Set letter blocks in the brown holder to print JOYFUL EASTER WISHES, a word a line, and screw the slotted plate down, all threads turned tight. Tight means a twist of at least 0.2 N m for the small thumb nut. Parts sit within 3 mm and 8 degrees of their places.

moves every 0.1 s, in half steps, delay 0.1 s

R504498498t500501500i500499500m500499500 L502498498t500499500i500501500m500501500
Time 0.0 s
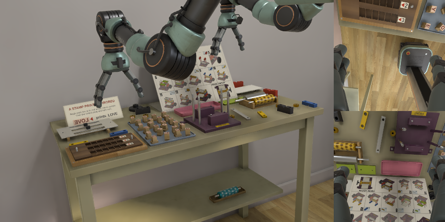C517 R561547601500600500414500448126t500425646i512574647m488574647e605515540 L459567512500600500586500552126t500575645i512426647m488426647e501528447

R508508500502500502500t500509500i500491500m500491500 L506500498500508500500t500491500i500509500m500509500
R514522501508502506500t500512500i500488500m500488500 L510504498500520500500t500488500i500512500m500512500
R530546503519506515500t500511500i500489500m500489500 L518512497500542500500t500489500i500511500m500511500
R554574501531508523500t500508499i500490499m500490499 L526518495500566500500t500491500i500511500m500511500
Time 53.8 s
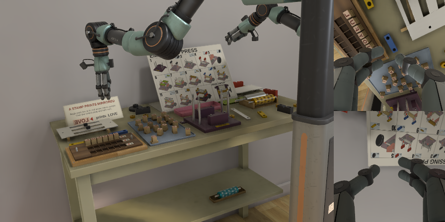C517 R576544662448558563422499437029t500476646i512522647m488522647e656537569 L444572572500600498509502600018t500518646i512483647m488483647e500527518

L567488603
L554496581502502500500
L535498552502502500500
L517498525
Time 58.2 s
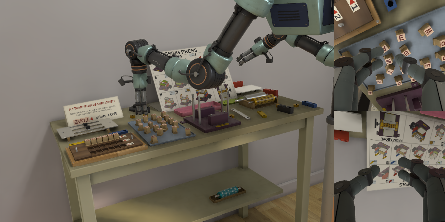C517 R586568645443558559428499431029t500476646i512522647m488522647e673561559 L471594565500600500503500600018t500518646i512483647m488483647e529552512

L520500537
L536502572500504500500
L549510598500508500500
L551530598500508502500
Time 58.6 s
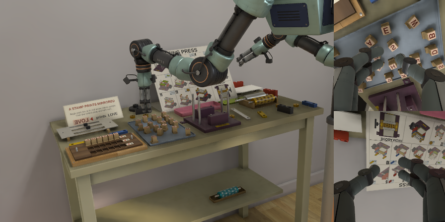C517 R586568645443558559427499431029t500476646i512522647m488522647e673561559 L478596579501600500507500600018t500518646i512483647m488483647e533550524

L542548580500506502500
L524546545
L511532517502502500500
L504516502
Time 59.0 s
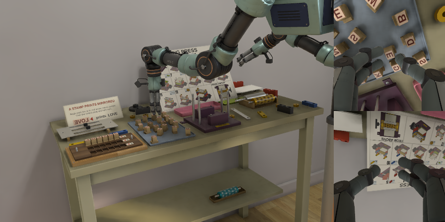C517 R586568645443558559428499431029t500476646i512522647m488522647e673561559 L484605591500600500510500600018t500518646i512483647m488483647e537548532

L502504498
hold
hold
L500510498
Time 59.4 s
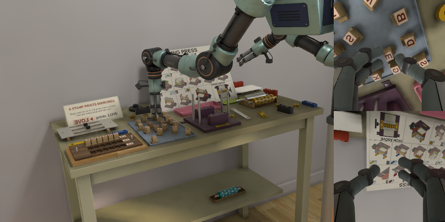C517 R586568645443558559428499431029t500476646i512522647m488522647e673561559 L484606591500600500510500599018t500518646i512483647m488483647e538548532

L500520496
L502520496500502500500
L502516498
hold
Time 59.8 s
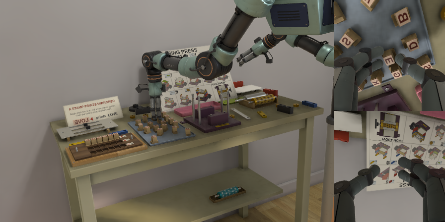C517 R586568645443558559428499431029t500476646i512522647m488522647e673561559 L484610591500600500511500599018t500518646i512483647m488483647e537548532

hold
hold
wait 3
L502500498
hold
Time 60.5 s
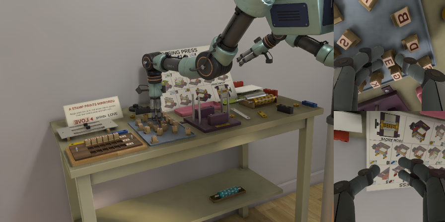C517 R586568645443558559428499431029t500476646i512522647m488522647e673561559 L484610591500600500511500599018t500518646i512483647m488483647e537548532

hold
L500498498
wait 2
L502498498t500495500i500505500m500505500
L502500498
Lt500495500i500505500m500505500
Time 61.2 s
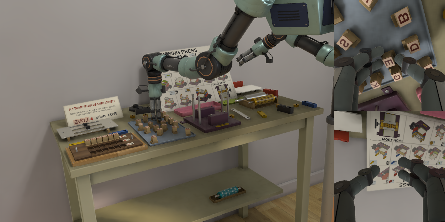C517 R586568645443558559428499431029t500476646i512522647m488522647e673561559 L484611591500600500511500599012t500515646i512486647m488485647e537548532

L502494498t500498499i500501499m500502499
L502480498t500495498i500502499m500504498
L500466498t500492496i500504498m500506497
L498446494500506500500m500507497
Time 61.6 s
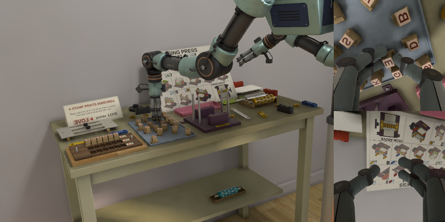C517 R586568645443558559428499431029t500476646i512522647m488522647e673561559 L484607591500600500511500599008t500513645i512489646m488486647e538548532

L495434488500516500500t500493497i500504498m500508497
L487448473498540500500i500503499m500509497
L478472457498564500500
L471490443498584500500i500501500
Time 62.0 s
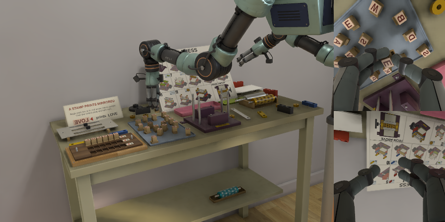C517 R586568645443558559428499431029t500476646i512522647m488522647e673561559 L481597585500600499539501592005t500512644i512493644m488485647e536549529

L465496436498596500500
L463498434498602502500
L465498434498604502500
L467500434498604502500
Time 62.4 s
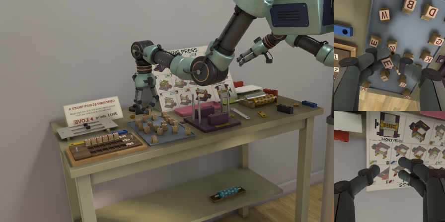C517 R586568645443558559428499431029t500476646i512522647m488522647e673561559 L473597571498600499591502542005t500512644i512493644m488485647e531552518

L465498434498602502500
L465498434498602502500
L465498436500602502500
L465500434500602502500
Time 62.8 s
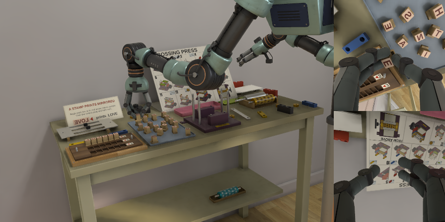C517 R586568645443558559428499431029t500476646i512522647m488522647e673561559 L465597557496600500595504468005t500512644i512493644m488485647e526552505

L465498432500604504500
L465498434502602502500
L465498434502604502500
L467502438502598502500
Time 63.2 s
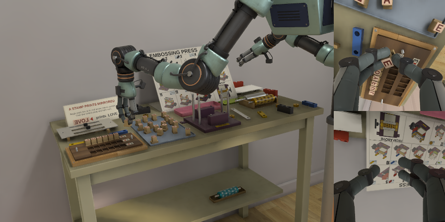C517 R586568645443558559428499431029t500476646i512522647m488522647e673561559 L457597543496600505545506411005t500512644i512493644m488485647e520549490

L471508445502586502500
L478514459500564502500
L487518475500540502500t500495498m500510496
L495512488500522500500
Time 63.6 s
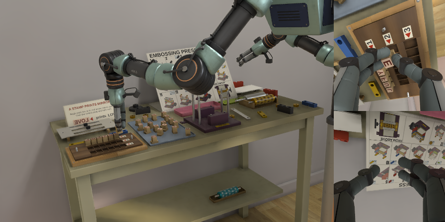C517 R586568645443558559428499431029t500476646i512522647m488522647e673561559 L451600534498600507498507400005t500512644i512493644m488485647e517547483

hold
hold
L504498500
hold
L504498500
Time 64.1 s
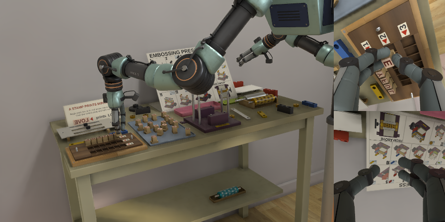C517 R586568645443558559428499431029t500476646i512522647m488522647e673561559 L451601534499600507494507400005t500512644i512493644m488486646e517546483

L504498502
hold
hold
hold
L502508500500500502500
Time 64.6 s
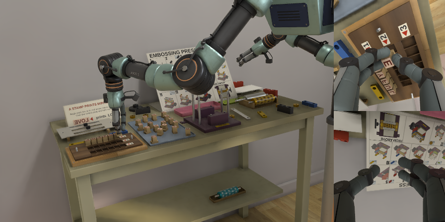C517 R586568645443558559428499431029t500476646i512522647m488522647e673561559 L452601534499600507494507400005t500512644i512493644m488486646e517547483

L502520500498500504500
L504524500
L504522500
L502518500
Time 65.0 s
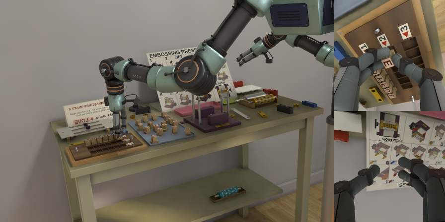C517 R586568645443558559428499431029t500476646i512522647m488522647e673561559 L452605534497600506494506400005t500512644i512493644m488486646e519548484

L502514500
L502510500
L502508498
L502504498
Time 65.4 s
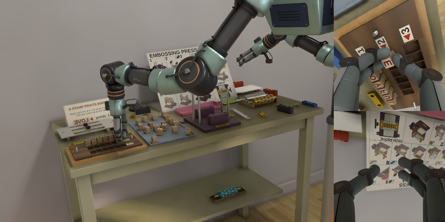C517 R586568645443558559428499431029t500476646i512522647m488522647e673561559 L452609534497600507494506400005t500512644i512493644m488486646e519548485

hold
hold
Lt500498499m500505498
L502496500t500499500m500501500
L502494500t500501500i500498500m500498500
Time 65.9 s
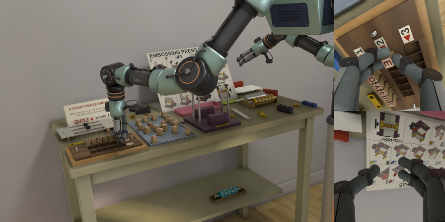C517 R586568645443558559428499431029t500476646i512522647m488522647e673561559 L452609534497600506494506400006t500512644i512493644m488485646e519548485

L502492500t500503500i500497500m500497500
L502482500i500496500
L504470502
L513456511500504500500t500502500i500496501m500501500
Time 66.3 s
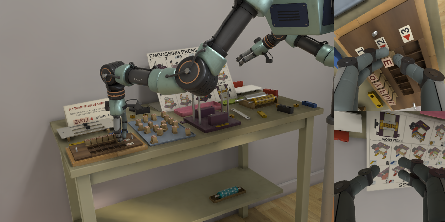C517 R586568645443558559428499431029t500476646i512522647m488522647e673561559 L452607534497600506494506400011t500515645i512490644m488483647e519548484

L523446529498512498500t500502501i500495502m500501500
L541458554496520498500t500502501i500495502
L556478577496528498500t500502501i500496502m500499500
L568492591494532498500i500497501m500499500
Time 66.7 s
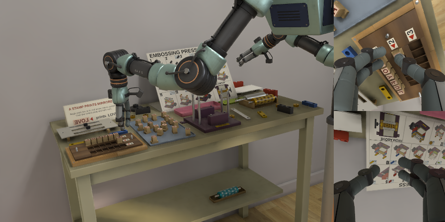C517 R586568645443558559427499431029t500476646i512522647m488522647e673561559 L459598545499600505480504402016t500517645i512485646m488483646e521550492

L568504591494532498500
L556520575494528498500
L543534554496522500500
L523532527498510500500
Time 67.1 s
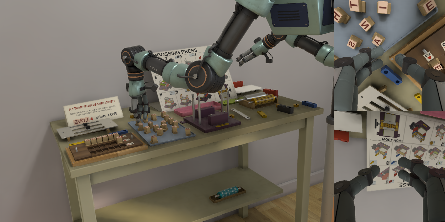C517 R586568645443558559427499431029t500476646i512522647m488522647e673561559 L471601560500600501462501408018t500518646i512483647m488483647e530554508

L510526510500504500500
L502512502
hold
L502498498
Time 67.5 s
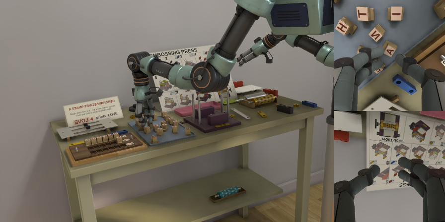C517 R586568645443558559428499431029t500476646i512522647m488522647e673561559 L473606563500600500459500409018t500518646i512483647m488483647e531554509

hold
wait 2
L500498498
L498498498
hold
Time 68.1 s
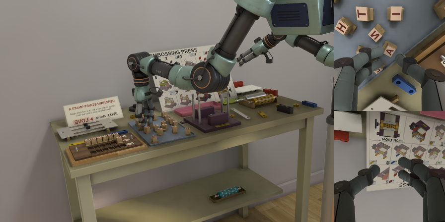C517 R586568645443558559428499431029t500476646i512522647m488522647e673561559 L472606562500600500459500409018t500518646i512483647m488483647e531554509

hold
hold
L502508498
L502520498
L504522500
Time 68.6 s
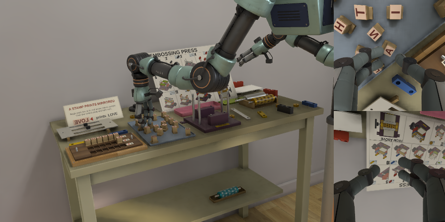C517 R586568645443558559428499431029t500476646i512522647m488522647e673561559 L472608562500600500459500409018t500518646i512483647m488483647e531555509

L502516500
hold
hold
hold
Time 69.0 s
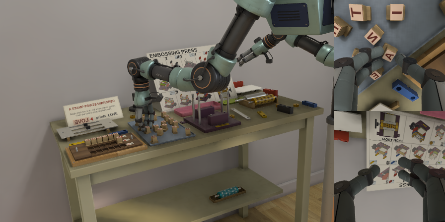C517 R586568645443558559428499431029t500476646i512522647m488522647e673561559 L472610562500600500459500409018t500518646i512483647m488483647e532555509

L502500500t500495500i500505500m500505500
hold
Lt500495500i500505500
L502494498t500499500i500501500m500501500
L502482498t500496498i500503498m500502499
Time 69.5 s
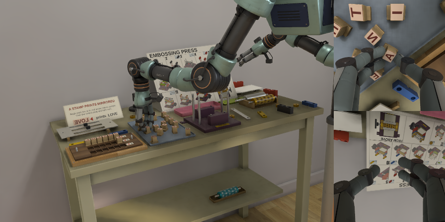C517 R586568645443558559428499431029t500476646i512522647m488522647e673561559 L472610562500600500459500409011t500514646i512486647m488487647e532555509

L500470498500498500500t500493496i500506497m500504498
L498450496500494500500t500492496i500507497m500505498
L494438490500488500500i500508497
L481448475500470498500t500494498i500509497
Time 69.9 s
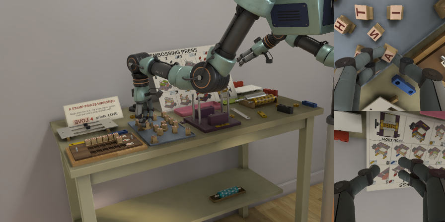C517 R586568645443558559428499431029t500476646i512522647m488522647e673561559 L472603562500600501462500408007t500512644i512485647m488490645e530554508

L466468458502450498500
L451486440504430498500
L440494427504414498500
L434498421506406498500
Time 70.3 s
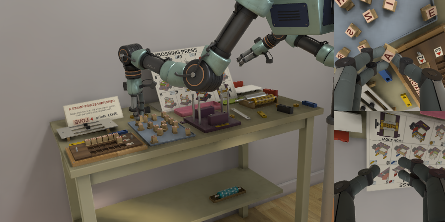C517 R586568645443558559428499431029t500476646i512522647m488522647e673561559 L463597552501600502503502400006t500512645i512485647m488492645e522550498

L436500421506406500500
L443504429504412502500
L449508436504422502500
L466514456504444502500
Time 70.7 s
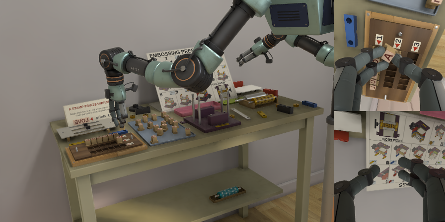C517 R586568645443558559428499431029t500476646i512522647m488522647e673561559 L449598536498600506564505423006t500512645i512485647m488492645e515545486

L479518471502464502500
L491512488500482502500
hold
hold
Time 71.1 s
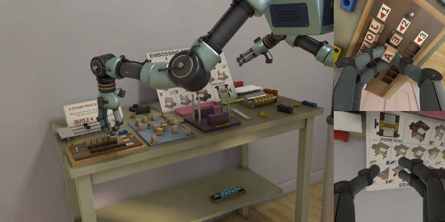C517 R586568645443558559428499431029t500476646i512522647m488522647e673561559 L445601531496600506580507441006t500512645i512485647m488492645e514544484

hold
L504498498
hold
L502502498500500498500
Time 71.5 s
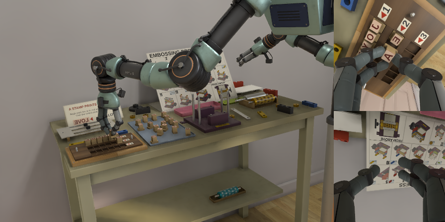C517 R586568645443558559428499431029t500476646i512522647m488522647e673561559 L445601531496600506580507441006t500512645i512485647m488492645e515544484

L504512500500502496500
L504520500502502496500i500510496
L504522500
L504518500
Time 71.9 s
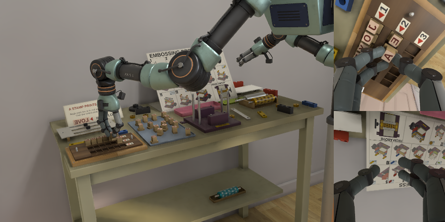C517 R586568645443558559428499431029t500476646i512522647m488522647e673561559 L445605531498600507580505440006t500512645i512486647m488492645e514544486

L504516500
L502512500
L502510500
L502506500
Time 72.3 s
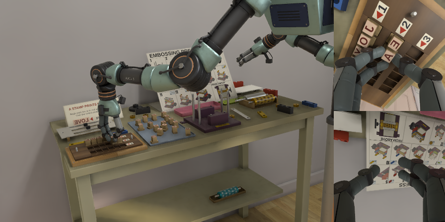C517 R586568645443558559428499431029t500476646i512522647m488522647e673561559 L445608531498600507580506440006t500512645i512486646m488492645e515545487

hold
L502498498
hold
hold
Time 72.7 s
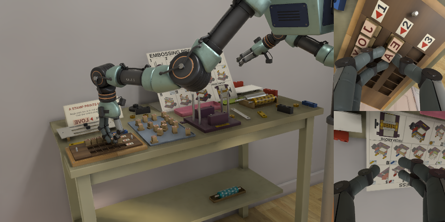C517 R586568645443558559428499431029t500476646i512522647m488522647e673561559 L445609531498600507580506440006t500512645i512486646m488492645e515545487

Lt500497499i500505498
L502496500t500501500i500501500
L502494500t500502500i500499500m500498500
L502492500t500503500i500497500m500497500
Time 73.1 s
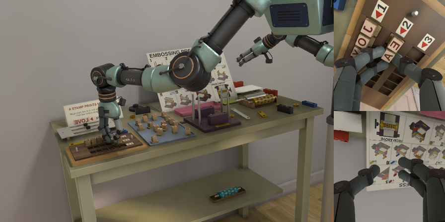C517 R586568645443558559428499431029t500476646i512522647m488522647e673561559 L445609531498600507580505440007t500513645i512485647m488492645e515545487

L502480500m500496500
L504468504t500502500
L515460519498498500500t500502500i500499500m500496501
L528464541t500502500i500501500m500496501
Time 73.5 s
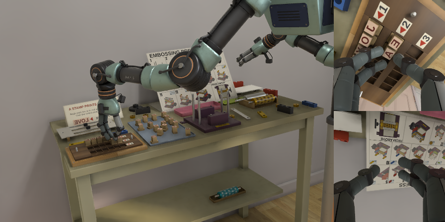C517 R586568645443558559428499431029t500476646i512522647m488522647e673561559 L445604531498600507580506440013t500515645i512482647m488488645e515545486

L543476570498498500500t500502501i500501500m500496502
L559490595498496500500m500497501
L568496615498494498500m500498501
L572498617496494498500t500501500
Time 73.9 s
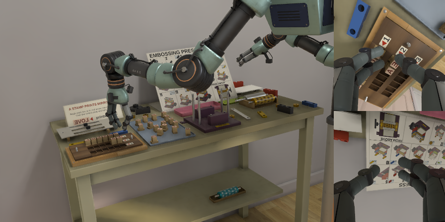C517 R586568645443558559427499431029t500476646i512522647m488522647e673561559 L456601548498600505582504442017t500518646i512483647m488484646e521550500

L572498617496496500500
L570498615498496500500m500499500
L570496615498496498500
L572498617496494498500
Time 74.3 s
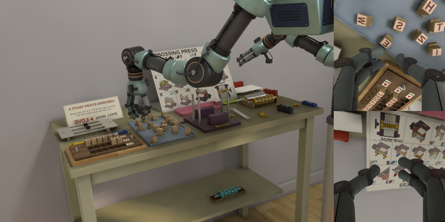C517 R586568645443558559427499431029t500476646i512522647m488522647e673561558 L470601573499600503584502445018t500518646i512483647m488483646e530550521

L572498617
L567500611498496500500
L554506589498496500500
L543514568
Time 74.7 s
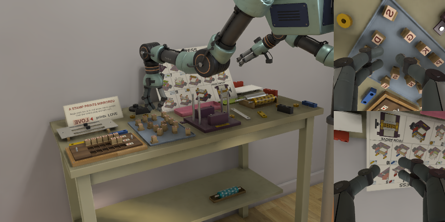C517 R586568645443558559427499431029t500476646i512522647m488522647e673561558 L485601598500600500586500448018t500519646i512483647m488483646e537543539

L524520537500498500500
L509522512
L502514500
hold
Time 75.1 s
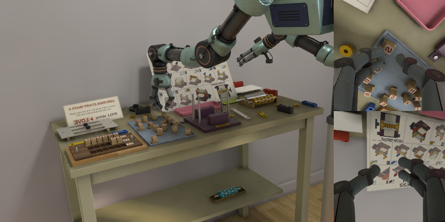C517 R586568645443558559428499431029t500476646i512522647m488522647e673561559 L489606606500600499586500449018t500519646i512483647m488483646e538540543

hold
hold
L500508498502500500500
L500520496
